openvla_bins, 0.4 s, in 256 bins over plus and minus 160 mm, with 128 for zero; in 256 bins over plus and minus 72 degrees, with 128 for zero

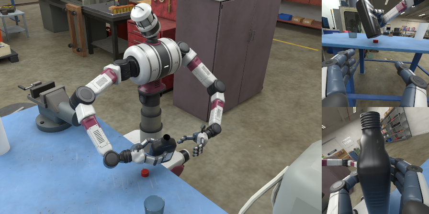R -1 196 1336, 94 -17 31, 31 81 -50, 51, tips 0 -35 144, 23 34 146, 0 34 147, -23 34 147. L 147 219 1582, -73 34 -59, -68 -38 63, 94, tips 0 57 145, 23 -55 147, 0 -55 147, -23 -55 147. Camera 1902, 1 -86 -51

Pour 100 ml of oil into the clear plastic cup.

125 142 102 149 140 142 73 128 128 128 128 128 128 128 128 128 128 128 128 128 128 128 128 128 128 192 128 128 128 128 128 128 128 128 128 128 128 128
